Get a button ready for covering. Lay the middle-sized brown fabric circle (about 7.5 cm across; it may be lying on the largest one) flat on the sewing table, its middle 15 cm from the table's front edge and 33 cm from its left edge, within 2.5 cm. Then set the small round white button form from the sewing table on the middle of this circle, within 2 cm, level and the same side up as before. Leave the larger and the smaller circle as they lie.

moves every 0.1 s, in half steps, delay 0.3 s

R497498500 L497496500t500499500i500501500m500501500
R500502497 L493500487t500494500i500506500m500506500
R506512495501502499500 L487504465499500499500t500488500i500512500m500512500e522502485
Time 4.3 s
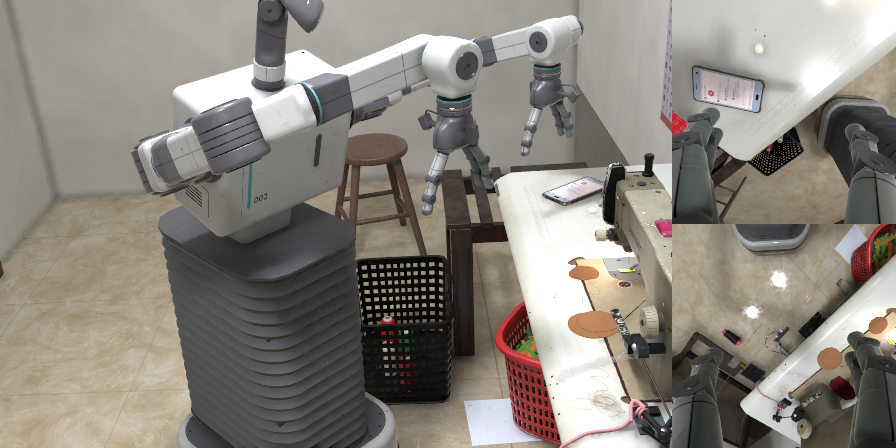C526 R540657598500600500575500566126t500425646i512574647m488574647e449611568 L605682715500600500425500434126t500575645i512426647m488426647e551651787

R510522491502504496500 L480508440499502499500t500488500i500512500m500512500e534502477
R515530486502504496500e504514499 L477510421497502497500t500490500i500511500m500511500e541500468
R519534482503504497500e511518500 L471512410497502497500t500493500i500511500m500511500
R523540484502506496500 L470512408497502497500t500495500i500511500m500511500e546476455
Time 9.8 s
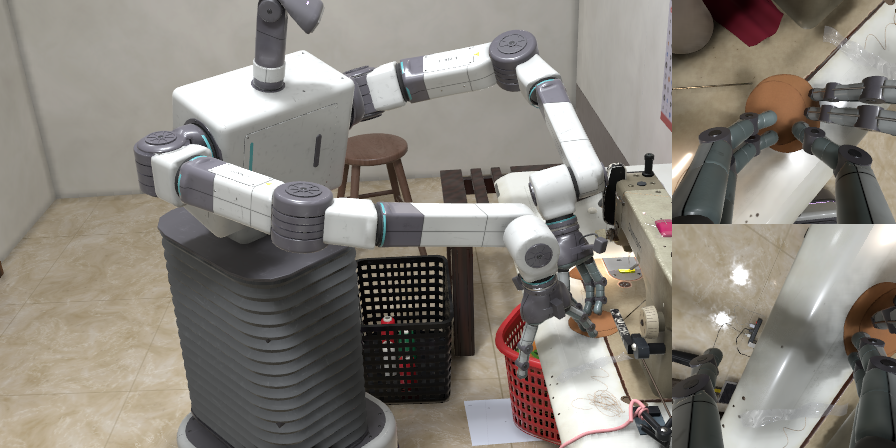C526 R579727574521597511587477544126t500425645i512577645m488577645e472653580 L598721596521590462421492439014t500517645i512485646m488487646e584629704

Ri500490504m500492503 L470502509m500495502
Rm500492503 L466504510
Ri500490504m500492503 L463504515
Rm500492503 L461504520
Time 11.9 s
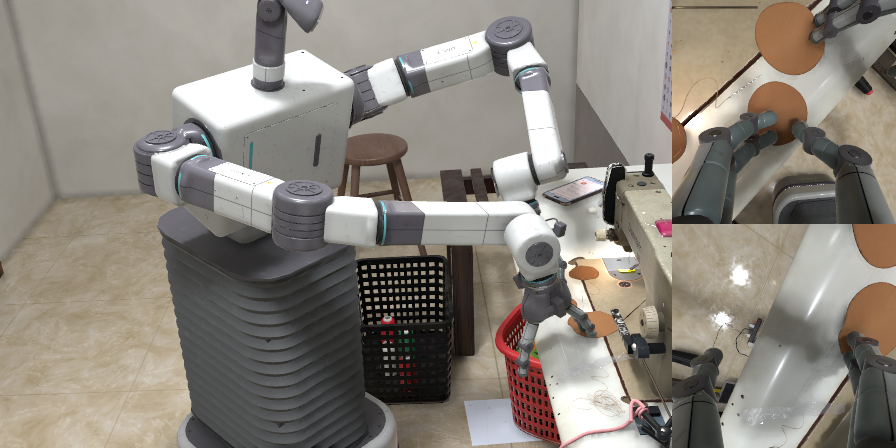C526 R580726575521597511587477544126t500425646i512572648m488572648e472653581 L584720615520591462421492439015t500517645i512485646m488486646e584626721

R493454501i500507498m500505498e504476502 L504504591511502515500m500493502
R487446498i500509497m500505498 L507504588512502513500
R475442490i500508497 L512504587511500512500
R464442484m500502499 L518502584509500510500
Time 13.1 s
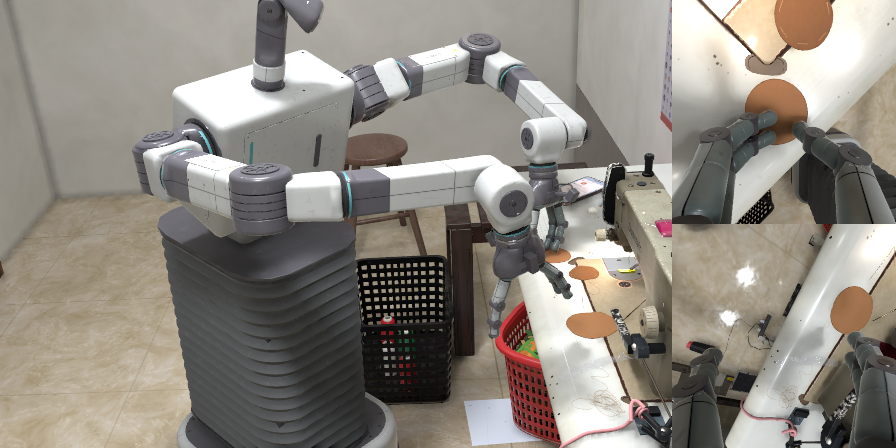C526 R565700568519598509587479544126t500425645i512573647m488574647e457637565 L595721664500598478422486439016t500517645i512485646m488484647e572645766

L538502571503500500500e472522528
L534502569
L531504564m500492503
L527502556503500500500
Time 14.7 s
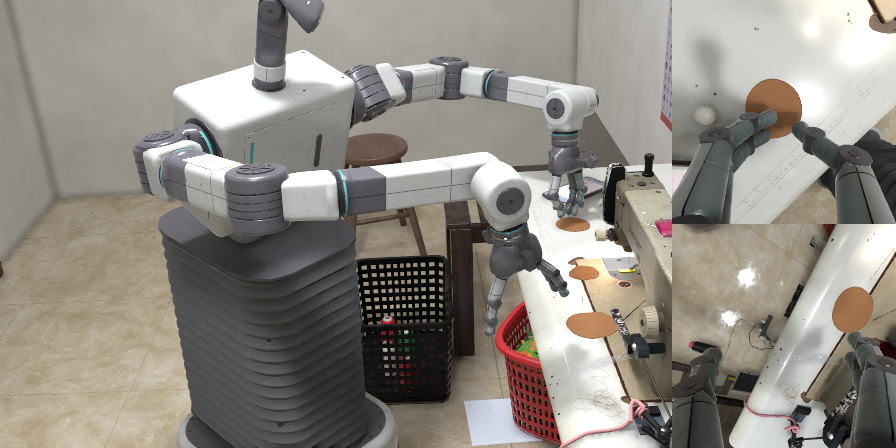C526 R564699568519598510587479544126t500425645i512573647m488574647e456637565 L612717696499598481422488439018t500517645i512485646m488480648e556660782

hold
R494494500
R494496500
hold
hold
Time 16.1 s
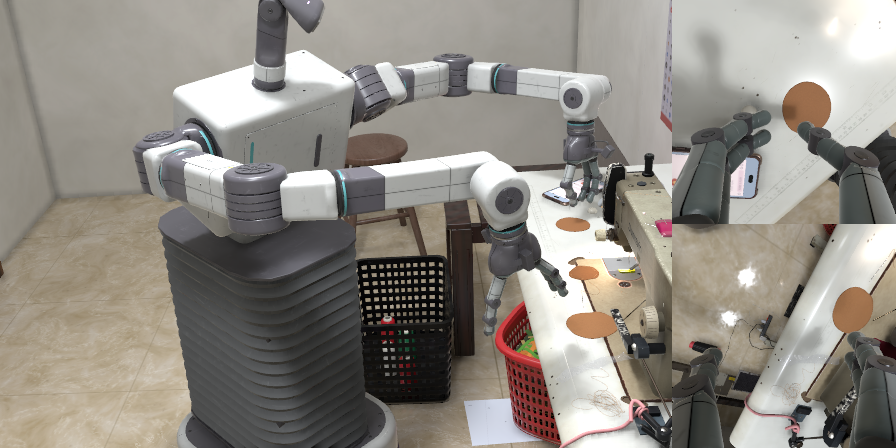C526 R564699568519598510587479544126t500425645i512573647m488574647e456637564 L623713703499599489422492438027t500523646i512479647m488479647e559657779

hold
hold
hold
L497512497
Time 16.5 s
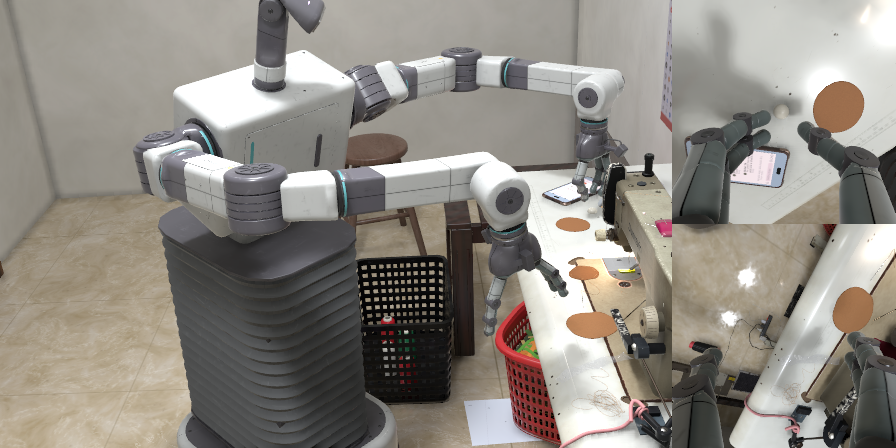C526 R564699568518598510587479544126t500425645i512573647m488574647e456637564 L630712708500600500422500438028t500523646i512478647m488478647e563653776

L499528496
L497532497
L497526500
L497522500
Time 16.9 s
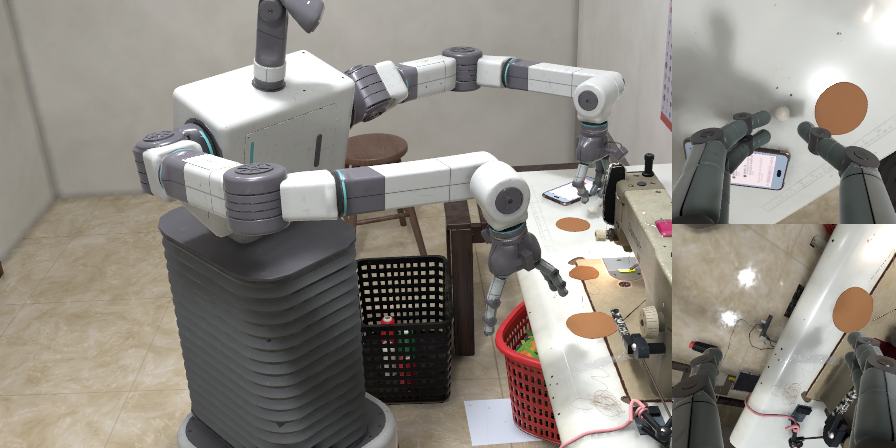C526 R564699568519598510587479544126t500425645i512573647m488574647e456637564 L630715708500600500422500438028t500523646i512478647m488478647e564652776

L497516500
L496508501
hold
hold
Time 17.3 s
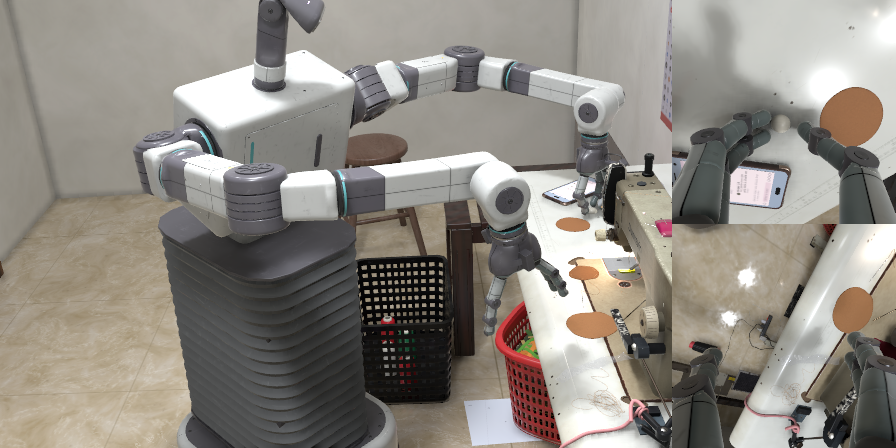C526 R564699568518598510587479544126t500425645i512573647m488574647e456637564 L630721707500600500422500438028t500523646i512478647m488478647e564652775

Lt500495500i500505500m500505500
hold
Li500505500
Lt500495500i500505500m500505500
L499498501t500495500i500505500m500505500
Li500505500m500505500
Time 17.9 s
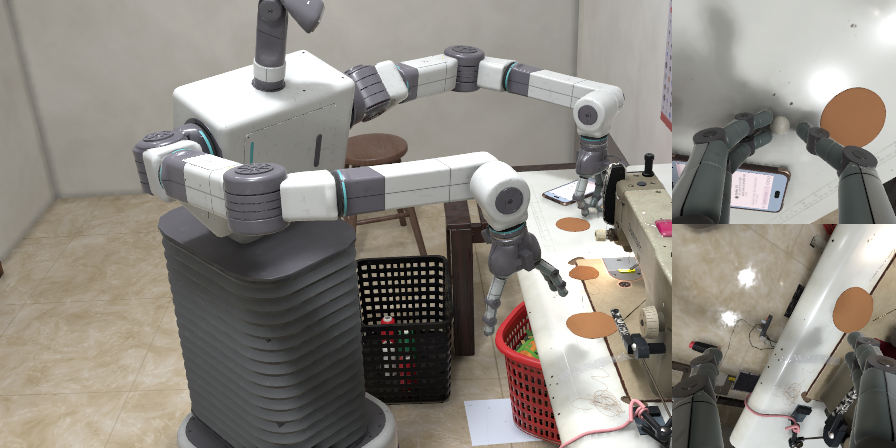C526 R564699568519598510587479544126t500425645i512573647m488574647e456637564 L630722707500600500422500438022t500520645i512481647m488481647e564652775

Lt500495500i500505500m500505500
Lt500498500i500505500m500505500
Lt500499500i500501500m500501500
Lt500496498i500503498m500503498
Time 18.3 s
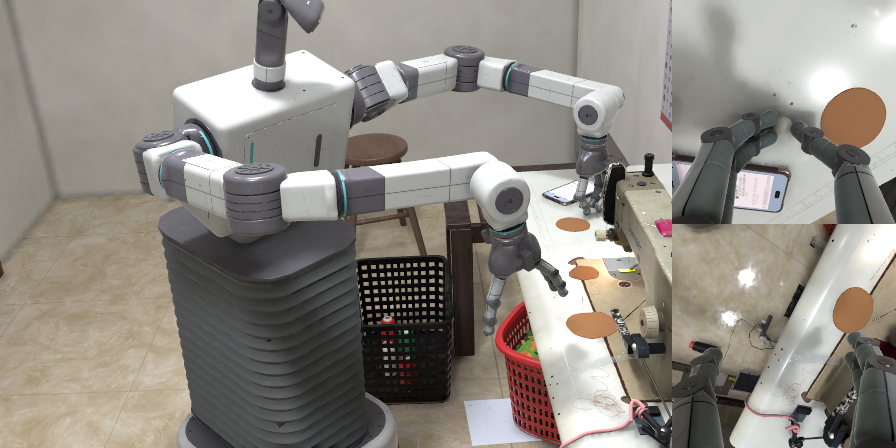C526 R564699568519598510587479544126t500425645i512573647m488574647e456637564 L630722707500600500422500438011t500515645i512487647m488487647e564652775

Lt500493497i500504498m500504498
hold
Lm500505499
Li500504499
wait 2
L492486497
L486474491
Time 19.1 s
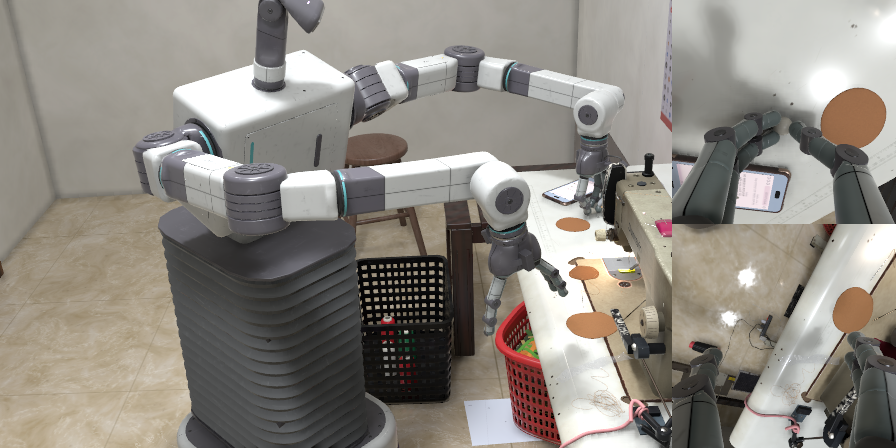C526 R564699568519598510587479544126t500425645i512573647m488574647e456637564 L630722707500600500422500438008t500514645i512489646m488489647e564652775

L473474476
L456484461
L445494452
L447498454
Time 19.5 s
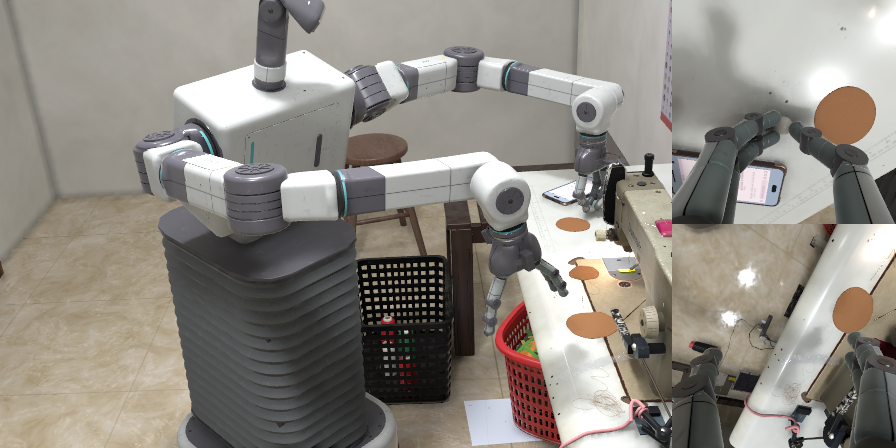C526 R564699568518598510587479544126t500425645i512573647m488574647e456637564 L628719706501600500422500438008t500514645i512489647m488488647e564652775

L459498464
L470498473
L482496486499500501500
hold
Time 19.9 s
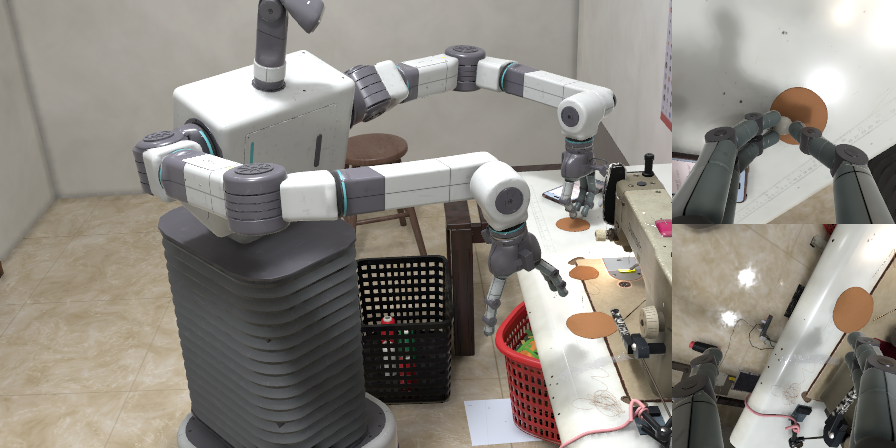C526 R564699568519598510587479544126t500425645i512573647m488574647e456637564 L618719696501600500422501438008t500514645i512489647m488488647e565652775

hold
hold
L497504500
L497510500
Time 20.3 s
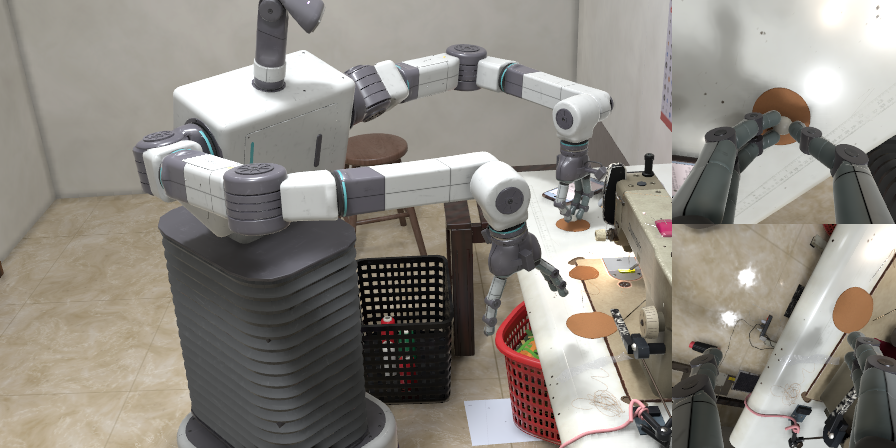C526 R564699568518598510587479544126t500425645i512573647m488574647e456637564 L615719694500600500422500438008t500514645i512489647m488488647e566651774

L497510503
L497506503
hold
L497498500
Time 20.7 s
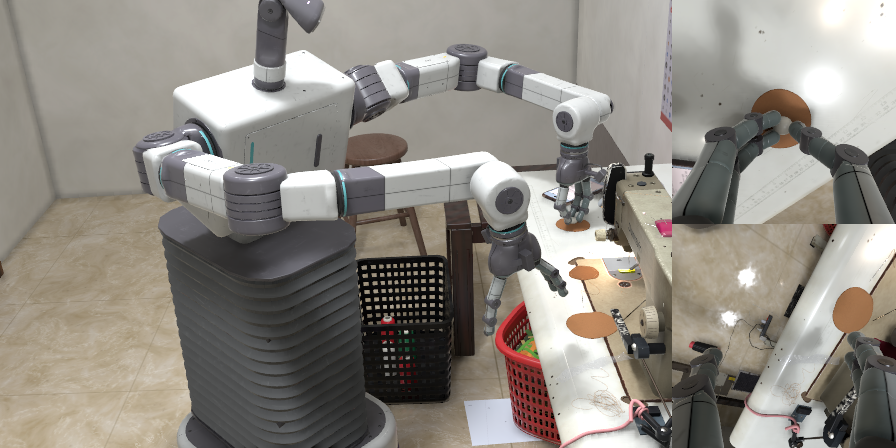C526 R564699568519598510587479544126t500425645i512573647m488574647e456637564 L615720693500600500422500438008t500514645i512489647m488488647e566651774

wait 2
Lt500495499m500504498
Lt500498500i500501500m500501500
Lt500501500i500499500m500499500
Lt500501499i500498500m500498500
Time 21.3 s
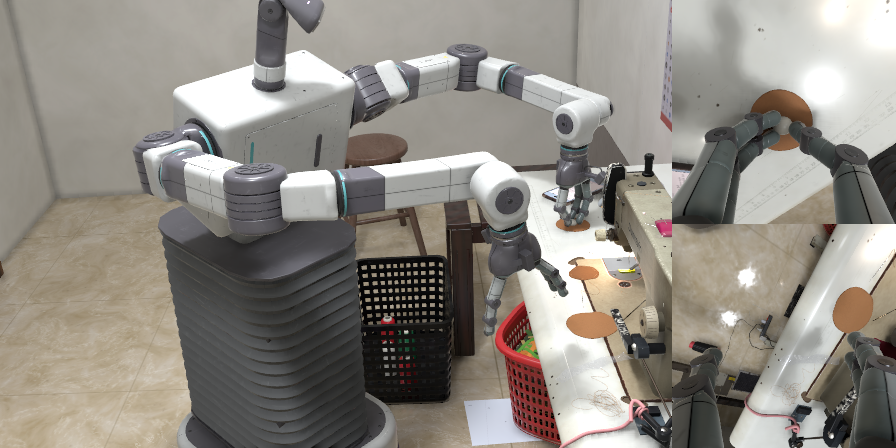C526 R564699568519598510587479544126t500425645i512573647m488574647e456637564 L615721694500600500422500438008t500514645i512489647m488488647e566651774

Lt500502500i500498500m500498500
Lt500503500i500497500m500497500
Lt500506500i500493500m500493500
Lt500508500i500491500m500491500
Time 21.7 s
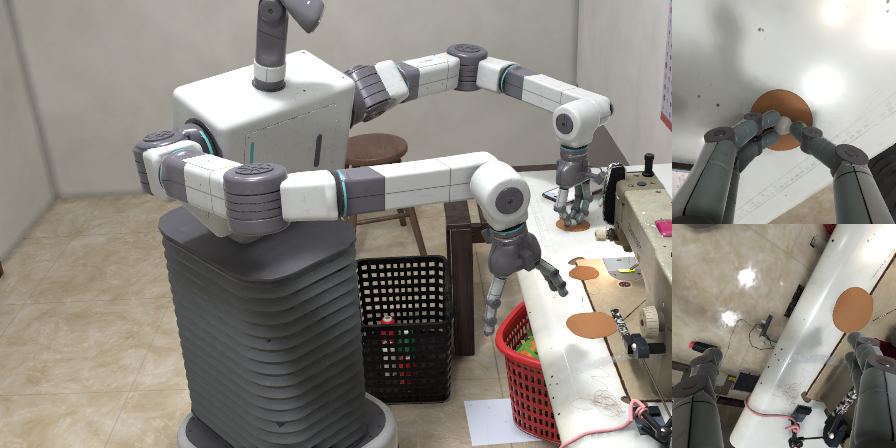C526 R564699568519598510587479544126t500425645i512573647m488574647e456637564 L615721694500600500422500438010t500515645i512488647m488487647e566651774

Lt500506500
hold
hold
hold
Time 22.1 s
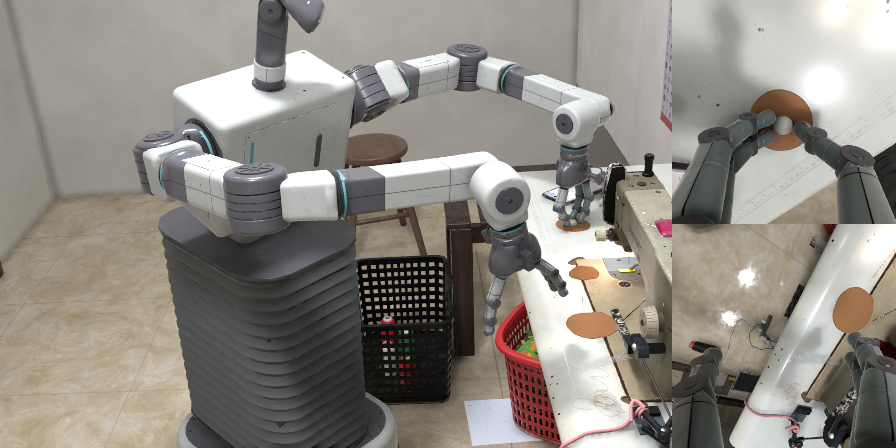C526 R564699568519598510587479544126t500425645i512573647m488574647e456637564 L615721694500600500422500438022t500520645i512482647m488481647e566651774

L497492500
L497476500
L496458501
L496444501
L493436501e507486496
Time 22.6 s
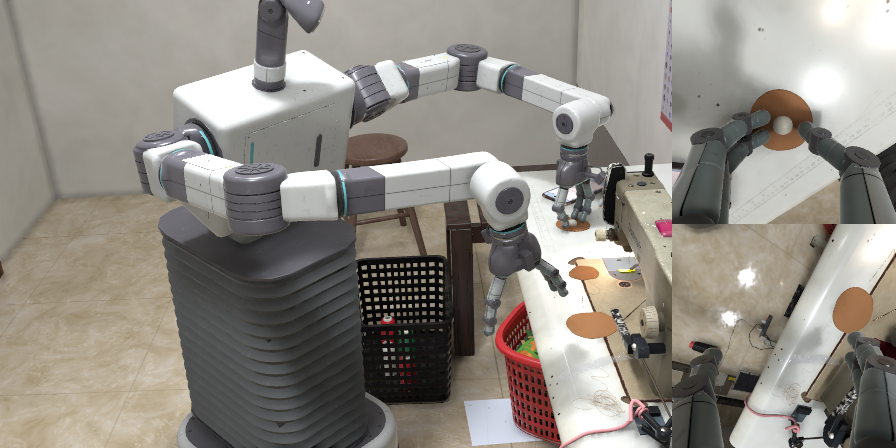C526 R564699568518598510587479544126t500425645i512573647m488574647e456637564 L615721694500600500422500438029t500524645i512478647m488477647e566651774

L483428502
L472422502
L469418501
L469426501
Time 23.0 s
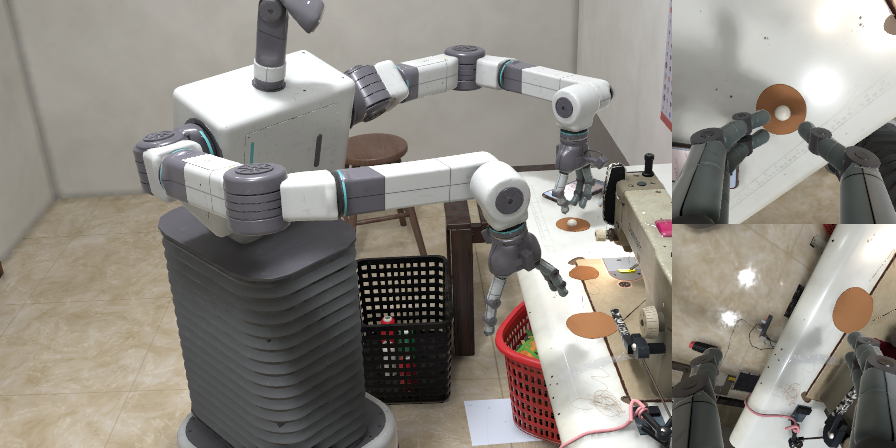C526 R564699568518598510587479544126t500425645i512573647m488574647e456637564 L615710694500600500422500438029t500524645i512478647m488477647e565651775

L472438502
L479456500
L490476501
L496490501
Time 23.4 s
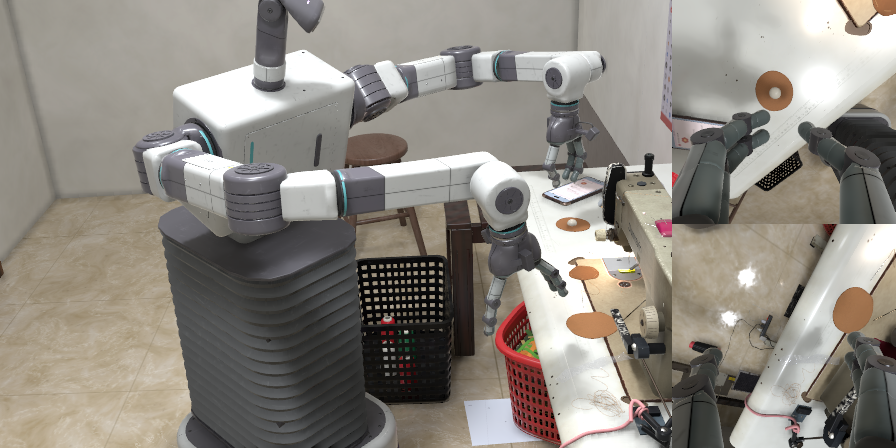C526 R564699568519598510587479544126t500425645i512573647m488574647e456637564 L609694694500600499422500438029t500524645i512478647m488477647e564652776

hold
hold
hold
hold
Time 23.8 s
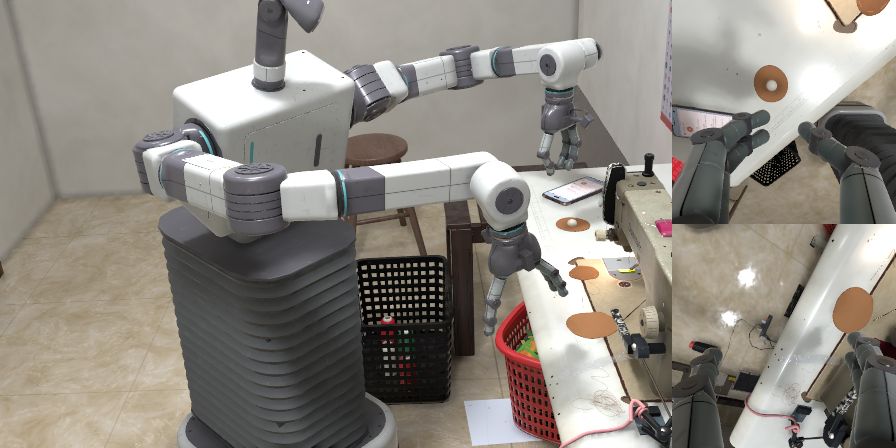C526 R564699568518598510587479544126t500425645i512573647m488574647e456637564 L607689694500600500422500438029t500524645i512478647m488477647e564652776

hold
hold
hold
hold
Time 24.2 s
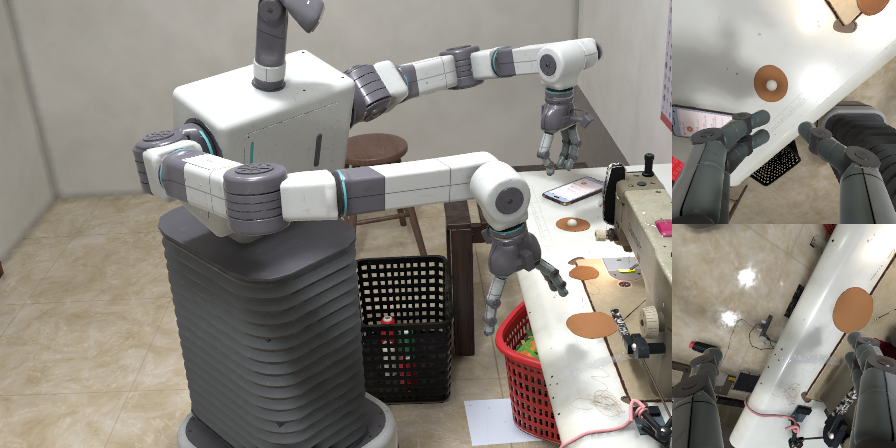C526 R564699568519598510587479544126t500425645i512573647m488574647e456637564 L607689694500600500422500438029t500524645i512478647m488477647e564652776

hold
hold
hold
hold
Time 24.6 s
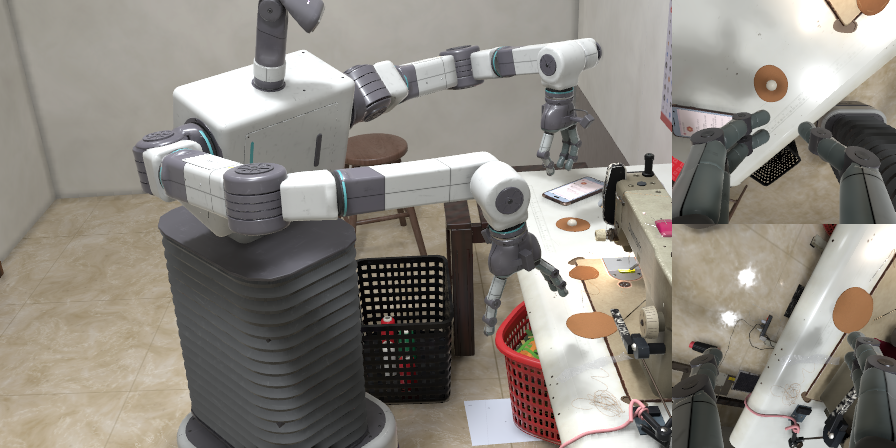C526 R564699568519598510587479544126t500425645i512573647m488574647e456637564 L607689694500600500422500438029t500524645i512478647m488477647e564652776

done
